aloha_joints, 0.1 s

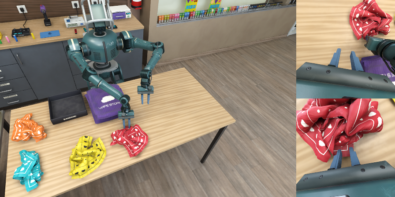R joints 88 -8 -124 38 -91 56 69, 667 -25 17, 43 -12 -89, -26 -97 1, 24. L joints 102 32 -106 83 89 -61 33, 612 142 154, 39 -14 -91, -33 -94 1, 31. Torso joints 353. Base. Camera 1395 -265 1102, -61 33 -72, 42 90 6
[1.786, 0.565, -1.853, 1.442, 1.547, -1.061, 0.577, 0.28, 1.534, -0.131, -2.162, 0.671, -1.587, 0.980, 1.212, 0.22, 0.353, 0.000, 0.000, 0.000]

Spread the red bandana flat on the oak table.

[1.786, 0.564, -1.852, 1.440, 1.548, -1.062, 0.576, 0.28, 1.534, -0.128, -2.164, 0.684, -1.586, 0.982, 1.218, 0.22, 0.353, 0.000, 0.000, 0.000]
